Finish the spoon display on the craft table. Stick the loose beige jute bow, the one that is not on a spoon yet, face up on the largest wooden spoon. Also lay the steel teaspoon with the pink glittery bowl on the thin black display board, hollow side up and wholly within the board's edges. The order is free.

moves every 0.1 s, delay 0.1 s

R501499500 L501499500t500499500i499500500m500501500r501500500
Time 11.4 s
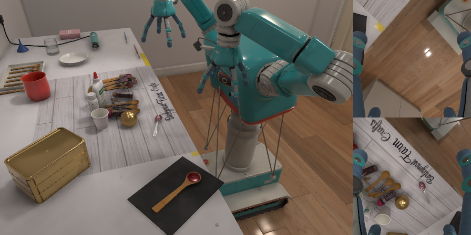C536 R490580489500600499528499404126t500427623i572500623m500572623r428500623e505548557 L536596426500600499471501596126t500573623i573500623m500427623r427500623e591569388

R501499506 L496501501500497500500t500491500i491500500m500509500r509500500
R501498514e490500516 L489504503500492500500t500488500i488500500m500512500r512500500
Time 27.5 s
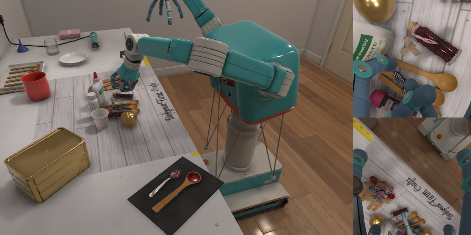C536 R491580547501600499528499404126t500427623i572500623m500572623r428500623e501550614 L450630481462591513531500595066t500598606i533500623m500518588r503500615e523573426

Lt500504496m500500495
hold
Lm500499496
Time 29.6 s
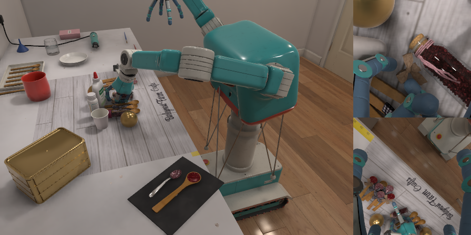C536 R491580547501600499528499404126t500427623i572500623m500572623r428500623e501550614 L442646484460591509521500598072t500602602i533500623m500517579r503500615e516581433

Li493500501
Li493500500
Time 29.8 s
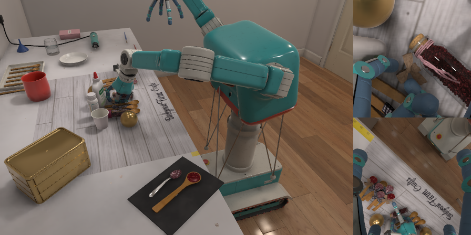C536 R491580547501600499528499404126t500427623i572500623m500572623r428500623e501550614 L442646484460591509521500598072t500602602i529500624m500517579r503500615e516581433

hold
Li496500499
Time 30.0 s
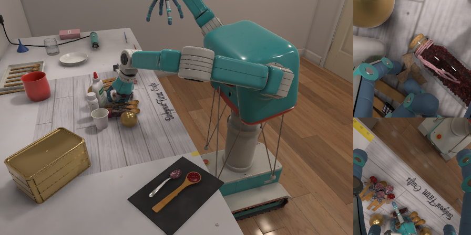C536 R491580547501600499528499404126t500427623i572500623m500572623r428500623e501550614 L442646484460591509521500598072t500602602i526500624m500517579r503500615e516581433

Li496500499
Li494500498
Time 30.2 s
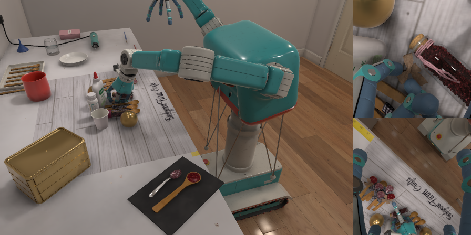C536 R491580547501600499528499404126t500427623i572500623m500572623r428500623e501550614 L442646484460591509521500598072t500602602i524500624m500517579r503500615e516581433

Li493500498
Li492500497
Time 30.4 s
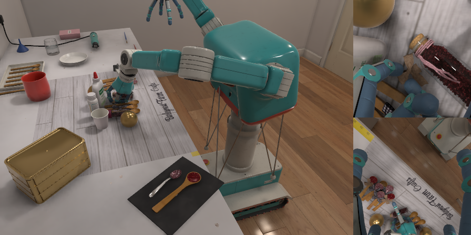C536 R491580547501600499528499404126t500427623i572500623m500572623r428500623e501550614 L442646484460591509521500598072t500602602i523500624m500517579r503500615e516581433

Lr501500499
Li493500497
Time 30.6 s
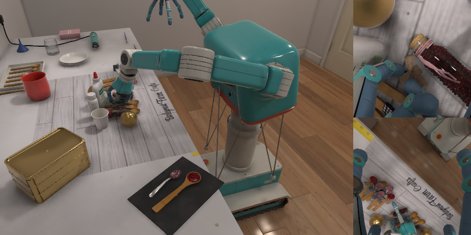C536 R491580547501600499528499404126t500427623i572500623m500572623r428500623e501550614 L442646484460591509521500598072t500602602i521500623m500517579r503500615e516581433

Lt500502498i496500499r502500498
L501501500i497500499r503500498
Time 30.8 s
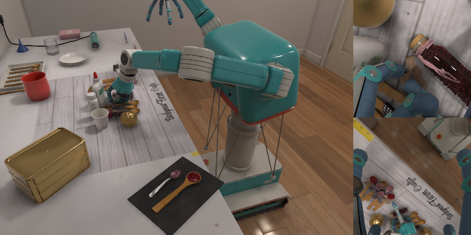C536 R491580547501600499528499404126t500427623i572500623m500572623r428500623e501550614 L442646484460591509521500598072t500602602i521500623m500517579r502500615e516581433

Lt500501499i498500499r504500498
L501501500r503500499
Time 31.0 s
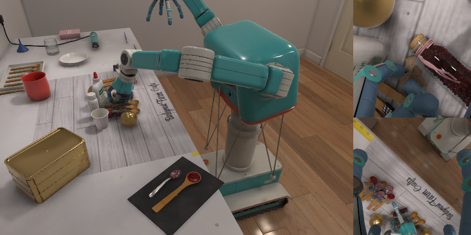C536 R491580547501600499528499404126t500427623i572500623m500572623r428500623e501550614 L442646484460591509521500598072t500603601i521500623m500517579r503500615e516581433

Lt500499501
Li498500499r502500500
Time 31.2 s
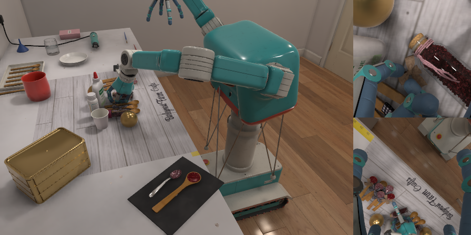C536 R491580547501600499528499404126t500427623i572500623m500572623r428500623e501550614 L443646484460591509521500598073t500604601i522500623m500517579r504500614e516581433

hold
Lt500501499i499500500r499500500
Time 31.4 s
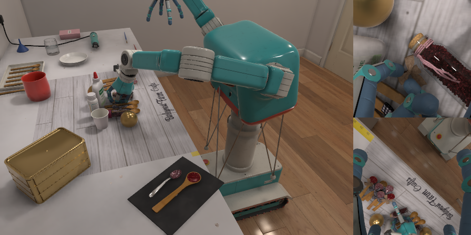C536 R491580547501600499528499404126t500427623i572500623m500572623r428500623e501550614 L443646484460591509521500598072t500603601i522500623m500517579r504500614e516581433

Lr498500500
hold
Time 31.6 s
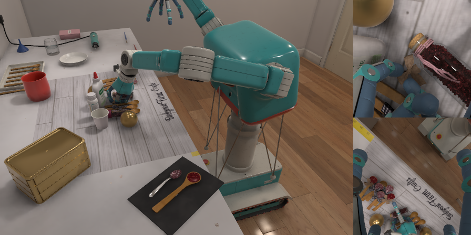C536 R491580547501600499528499404126t500427623i572500623m500572623r428500623e501550614 L443646484460591509521500598072t500603602i523500623m500517579r505500615e516581433

Lr497500501
Lt500500501i499500500
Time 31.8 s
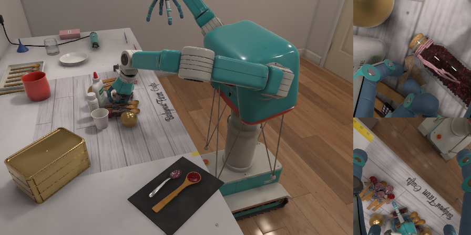C536 R491580547501600499528499404126t500427623i572500623m500572623r428500623e501550614 L442646484460591509521500598073t500603601i523500623m500517579r503500614e516581433

Lr497500502
hold
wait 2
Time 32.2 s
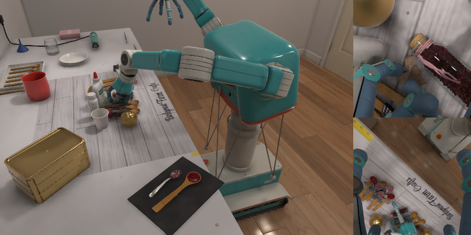C536 R491580547501600499528499404126t500427623i572500623m500572623r428500623e501550614 L442646484460591509521500598072t500603602i523500623m500517579r503500614e516581433

hold
L501496501
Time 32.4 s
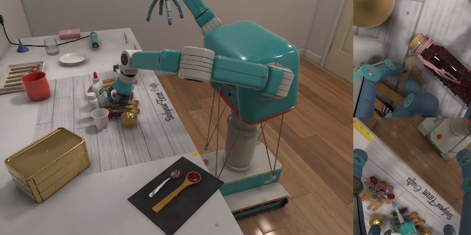C536 R491580547501600499528499404126t500427623i572500623m500572623r428500623e501550614 L442646484460591509521500598072t500603601i523500623m500517579r503500614e516581433

L501491500
L504484500t500501499r501500500e506489498
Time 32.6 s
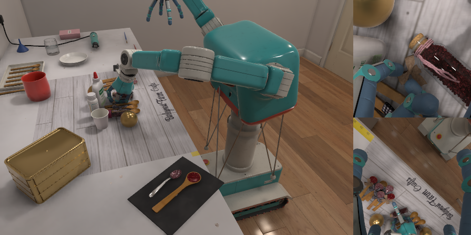C536 R491580547501600499528499404126t500427623i572500623m500572623r428500623e501550614 L443646484460591509521500598072t500603601i523500623m500517579r502500615e516581433

L508480499
L510480499
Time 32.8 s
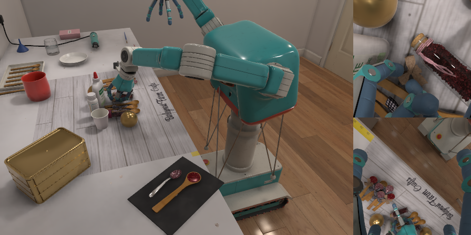C536 R490580547501600499528499404126t500427623i572500623m500572623r428500623e501550614 L443642484460591509521500598072t500603601i523500623m500517579r502500616e517579433

L509484498t500500501r502500499
L505489499r502500499
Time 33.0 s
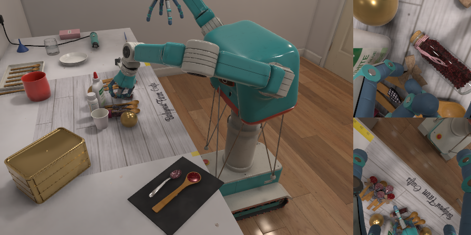C536 R491580547501600499528499404126t500427623i572500623m500572623r428500623e501550614 L446638484460591509521500598073t500604601i523500623m500517579r503500615e518577432

Lr503500499
hold
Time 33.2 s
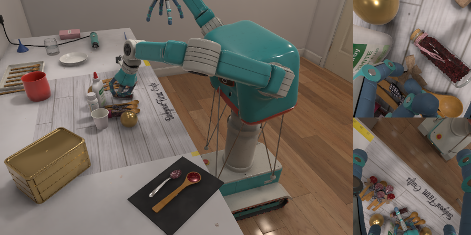C536 R491580547501600499528499404126t500427623i572500623m500572623r428500623e501550614 L446637484460591509521500598071t500602602i523500623m500517579r503500615e519575431

L501499500t500501499r502500499
L502497500t500501499
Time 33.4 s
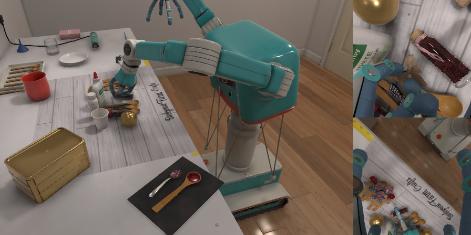C536 R490580547501600499528499404126t500427623i572500623m500572623r428500623e501550614 L446637484460591509521500598072t500603602i523500624m500517579r504500615e519575431

L504491499i499500500r499500499
L506483497r498500500
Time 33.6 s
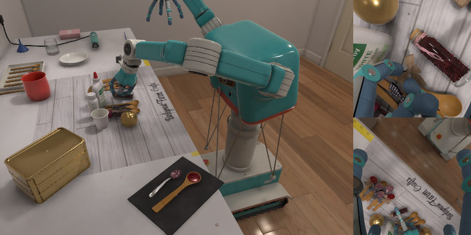C536 R491580547501600499528499404126t500427623i572500623m500572623r428500623e501550614 L447636484460591509521500598072t500603601i523500624m500517579r504500615e519575431

L512474492
L517470485t500500501r499500501
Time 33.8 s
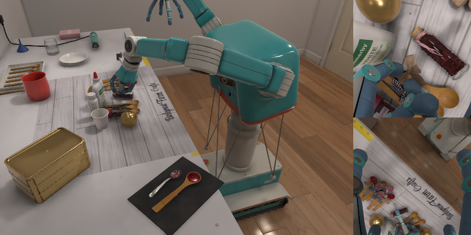C536 R490580547501600499528499404126t500427623i572500623m500572623r428500623e501550614 L448632483460591509521500598073t500604601i523500624m500517579r503500614e521573430

L522474472500498500500
L525483460500496500500r501500500e529487467
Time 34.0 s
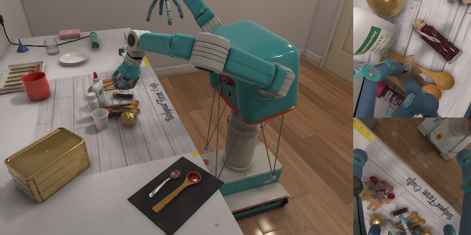C536 R491580547501600499528499404126t500427623i572500623m500572623r428500623e501550614 L452626479460591509521500598071t500602603i523500624m500517579r503500615e524570426

L527493451500495500500t500501499
L527498447500494500500t500500499
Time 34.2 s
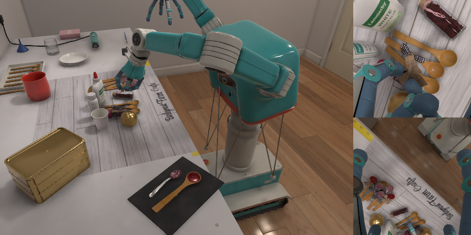C536 R491580547501600499528499404126t500427623i572500623m500572623r428500623e501550614 L456624472460591508518500598069t500600604i523500624m500517579r502500615e530567419

L528500444499492500500
L528500444499492499500e538502466
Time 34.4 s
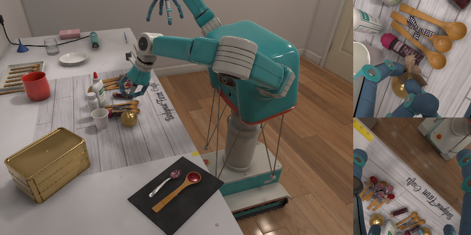C536 R491580547501600499528499404126t500427623i572500623m500572623r428500623e501550614 L463624457459591505512500599069t500600604i523500624m500517579r503500615e538567410

L527500446500492499500t500499500r501500499e539503470
L527500445500491500500
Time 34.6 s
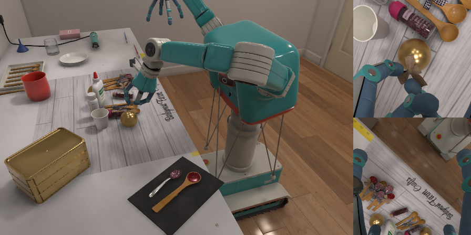C536 R491580547501600499528499404126t500427623i572500623m500572623r428500623e501550614 L469624445459591503506500600067t500598606i523500624m500517579r503500615e546567403

L528500445500491500500
L528499445499491500500
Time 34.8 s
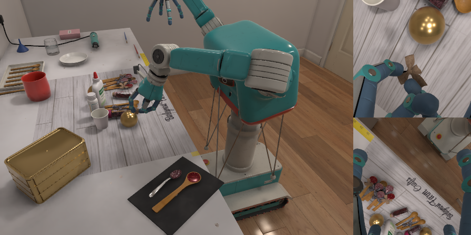C536 R491580547501600499528499404126t500427623i572500623m500572623r428500623e501550614 L475624433459591500500500600066t500597606i523500624m500517579r503500615e555569396

L527499446499491500500
L527500445500490499500e540511485
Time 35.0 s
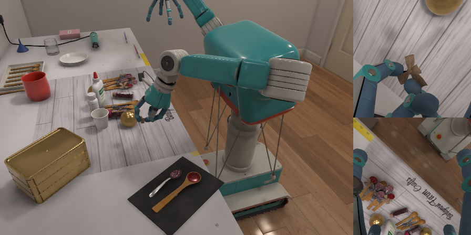C536 R491580547501600499528499404126t500427623i572500623m500572623r428500623e501550614 L481624421459591497493500600066t500597606i523500624m500517579r503500614e564572391

L528501445500491499500r501500500
L528501446499491500500
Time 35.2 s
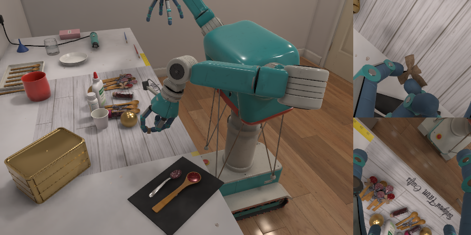C536 R490580547501600499528499404126t500427623i572500623m500572623r428500623e501550614 L486625409460591495486500599066t500597606i523500624m500517579r503500614e573574387

L527505448499492500500r500500501
L524508452500493500500
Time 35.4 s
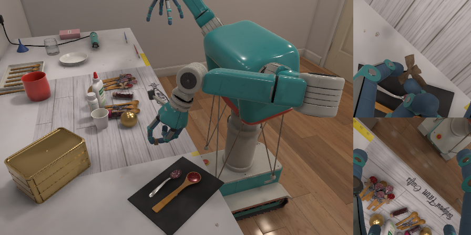C536 R491580547501600499528499404126t500427623i572500623m500572623r428500623e501550614 L492626397460591492479500598066t500597606i523500624m500517579r504500615e581578384

L522511457500494500500
L520513462499494500500
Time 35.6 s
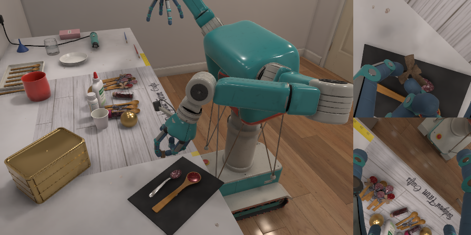C536 R491580547501600499528499404126t500427623i572500623m500572623r428500623e501550614 L496628390460591490476500597066t500597606i523500624m500517579r503500615e588581383

L519516466499495500500r500500499
L517516469500497500500r499500499
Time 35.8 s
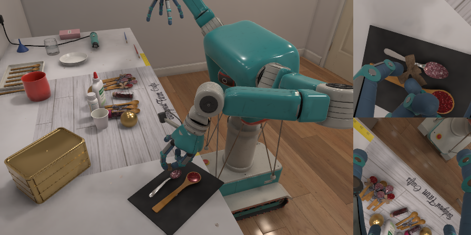C536 R491580547501600499528499404126t500427623i572500623m500572623r428500623e501550614 L501632379461591488471500596066t500597606i523500624m500517579r503500616e593584382

L513513476500498500500r499500500
L509509484500498500500r500500499
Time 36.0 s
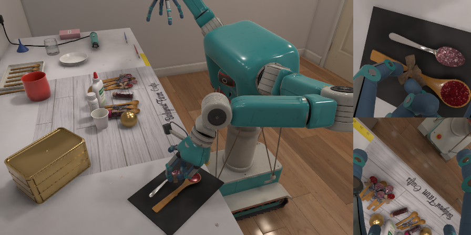C536 R491580547501600499528499404126t500427623i572500623m500572623r428500623e501550614 L504635373461591488469500595066t500597606i523500624m500517579r503500615e596586382

L505504493r501500500
hold
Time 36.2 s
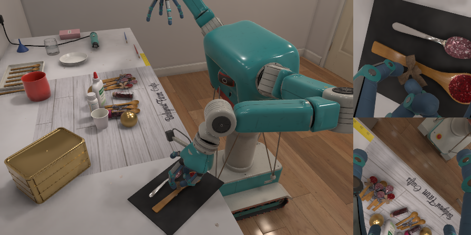C536 R491580547501600499528499404126t500427623i572500623m500572623r428500623e501550614 L506637370461591487468500595066t500597606i523500624m500517579r503500615e598587382

hold
hold
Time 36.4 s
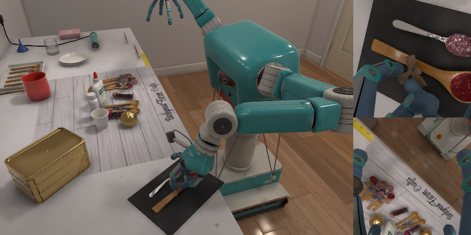C536 R491580547501600499528499404126t500427623i572500623m500572623r428500623e501550614 L506637370461591487468500595066t500597606i523500624m500517579r503500615e598587382

hold
hold
L500498501
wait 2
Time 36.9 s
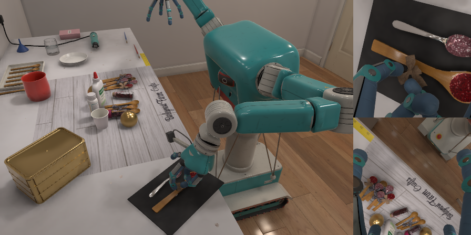C536 R491580547501600499528499404126t500427623i572500623m500572623r428500623e501550614 L506637370461591487468500595066t500597606i523500624m500517579r503500615e598587382

hold
L499504500
L498509500
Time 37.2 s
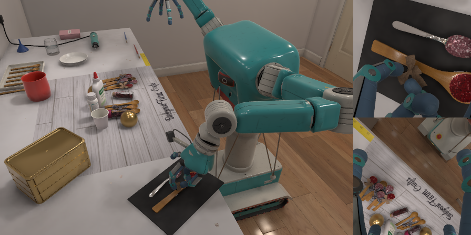C536 R491580547501600499528499404126t500427623i572500623m500572623r428500623e501550614 L506637370461591487468500595066t500597606i523500624m500517579r503500615e598587382

L498511499
L499509500
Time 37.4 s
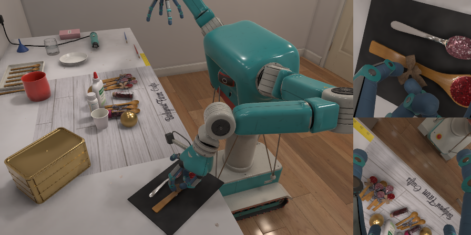C536 R491580547501600499528499404126t500427623i572500623m500572623r428500623e501550614 L505639370461591487468500595066t500597606i523500624m500517579r503500615e597587382

L500507500
L501506500
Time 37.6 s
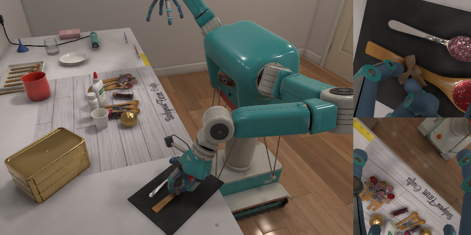C536 R491580547501600499528499404126t500427623i572500623m500572623r428500623e501550614 L505642370461591487468500595066t500597606i523500624m500517579r503500615e597587382

L501504500
hold
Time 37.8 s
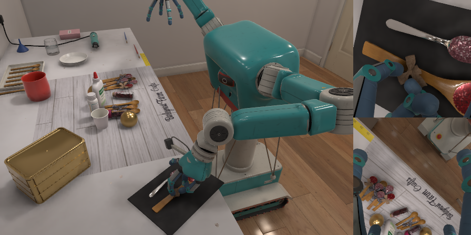C536 R491580547501600499528499404126t500427623i572500623m500572623r428500623e501550614 L505643370461591487468500595066t500597606i523500624m500517579r503500615e597587382

hold
hold
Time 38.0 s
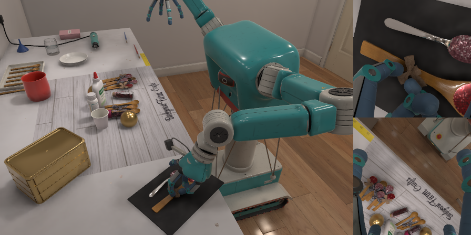C536 R491580547501600499528499404126t500427623i572500623m500572623r428500623e501550614 L505644370461591487468500595066t500597606i523500624m500517579r503500615e597587382

hold
Lr499500500
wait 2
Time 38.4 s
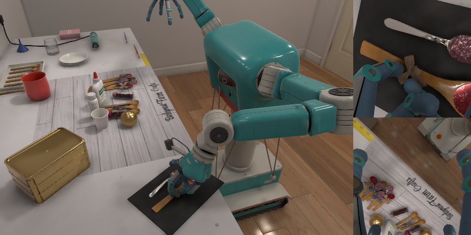C536 R491580547501600499528499404126t500427623i572500623m500572623r428500623e501550614 L505644370461591487468500595066t500597606i523500624m500517579r503500615e597587382

Li502500499
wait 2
Li504500500r500500501
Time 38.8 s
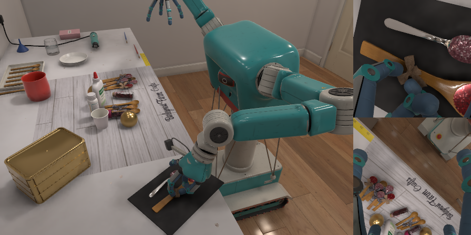C536 R491580547501600499528499404126t500427623i572500623m500572623r428500623e501550614 L505644370461591487468500595066t500597606i524500623m500517579r503500614e597587382

Li505500501
Li505500501
Li505500501
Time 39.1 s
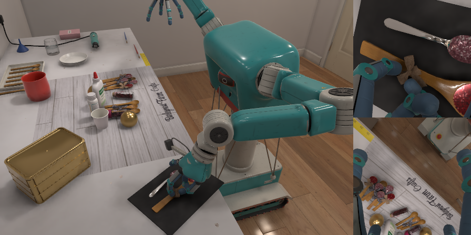C536 R491580547501600499528499404126t500427623i572500623m500572623r428500623e501550614 L505644370461591487468500595066t500597606i527500623m500517579r503500615e597587382

hold
hold
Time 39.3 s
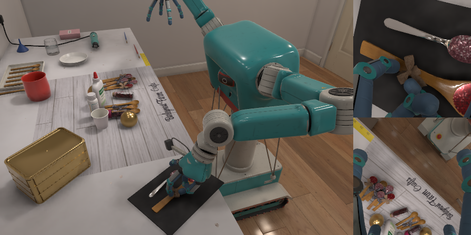C536 R491580547501600499528499404126t500427623i572500623m500572623r428500623e501550614 L505644370461591487468500595066t500597606i530500624m500517579r504500615e597587382

L503495501
L505489501r499500500
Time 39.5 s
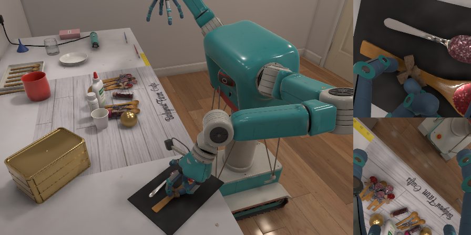C536 R491580547501600499528499404126t500427623i572500623m500572623r428500623e501550614 L505644370461591487468500595066t500597606i531500624m500517579r504500615e597587382

L506479502
L506471503i501500500
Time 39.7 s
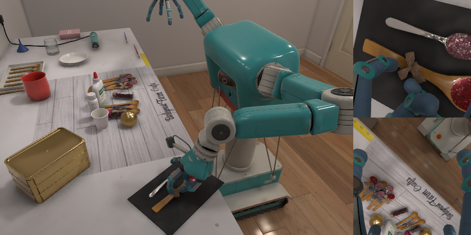C536 R491580547501600499528499404126t500427623i572500623m500572623r428500623e501550614 L506641370461591487468500595066t500597606i531500624m500517579r503500615e598587382

L508466507i502500499
L512464511
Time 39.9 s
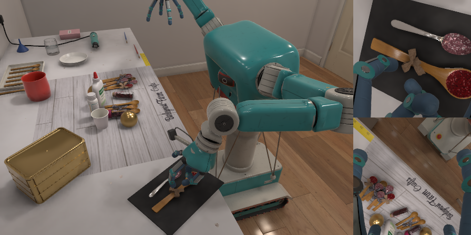C536 R491580547501600499528499404126t500427623i572500623m500572623r428500623e501550614 L507634371461591487468500595066t500597606i532500624m500517579r503500615e599587382

L516463516
L518464520
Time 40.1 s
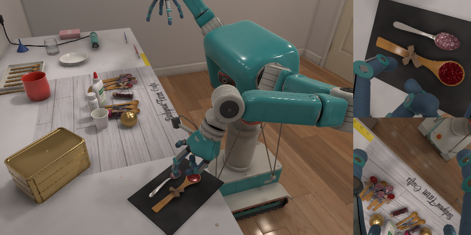C536 R491580547501600499528499404126t500427623i572500623m500572623r428500623e501550614 L510627374461591487468500595066t500597606i533500623m500517579r503500615e601587383

L518467520
L517471518
